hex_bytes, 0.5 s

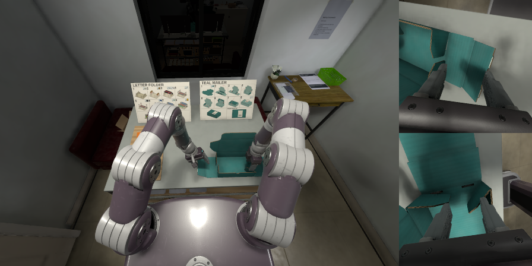R 304 801 372, 1 99 -11, 1 -11 -99, 53. L 14 791 377, 42 91 -7, -91 41 -8, 67. Base. Camera 869, 0 80 61, 100 0 0

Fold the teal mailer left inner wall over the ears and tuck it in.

8008008008008008006F17BDBF47235AB7FE80B4A8800800800
